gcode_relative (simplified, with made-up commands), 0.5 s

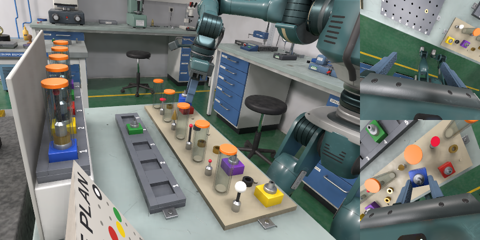R 376 -303 955, 15 -8 -99, -51 -86 0, 39. L 370 250 1159, 0 0 -100, 0 -100 0, 110. Base. Camera 794 304 1213, -49 -76 -42, -86 51 8

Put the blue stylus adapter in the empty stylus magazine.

T1 G91 G1 X54.0 Y67.3 Z39.9 A0.0 B0.0 C5.9 S33.5
